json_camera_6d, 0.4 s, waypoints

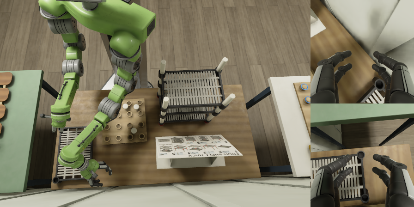R -547 112 1132, -44 29 85, 1 -94 33, 52, tips 18 -34 147, 18 34 146, -18 34 146, -18 -34 147. L -275 393 1062, 46 62 64, -62 74 -27, 52, tips 18 34 147, 18 -34 146, -18 -34 146, -18 34 147. Base. Camera 1266, 2 -33 -94
{"right": {"position": [-0.547, 0.112, 1.132], "rotation": [-0.898, -0.156, -0.412, 0.011, -0.943, 0.333], "gripper": 0.052, "thumb": [0.018, -0.034, 0.147], "index": [0.018, 0.034, 0.146], "middle": [-0.018, 0.034, 0.146], "ring": [-0.018, -0.034, 0.147]}, "left": {"position": [-0.275, 0.393, 1.062], "rotation": [0.637, 0.274, -0.721, -0.620, 0.738, -0.267], "gripper": 0.052, "thumb": [0.018, 0.034, 0.147], "index": [0.018, -0.034, 0.146], "middle": [-0.018, -0.034, 0.146], "ring": [-0.018, 0.034, 0.147]}, "base": [0.000, 0.000, 0.000]}

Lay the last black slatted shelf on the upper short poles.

{"right": {"position": [-0.555, 0.108, 1.141], "rotation": [-0.856, -0.507, -0.097, 0.459, -0.834, 0.306], "gripper": 0.052, "thumb": [0.018, -0.035, 0.146], "index": [0.018, 0.034, 0.146], "middle": [-0.018, 0.034, 0.146], "ring": [-0.018, -0.034, 0.146]}, "left": {"position": [-0.361, 0.417, 1.093], "rotation": [0.602, 0.305, -0.738, -0.670, 0.696, -0.259], "gripper": 0.052, "thumb": [0.018, 0.034, 0.146], "index": [0.018, -0.034, 0.146], "middle": [-0.018, -0.034, 0.146], "ring": [-0.018, 0.034, 0.146]}, "base": [0.000, 0.000, 0.000]}
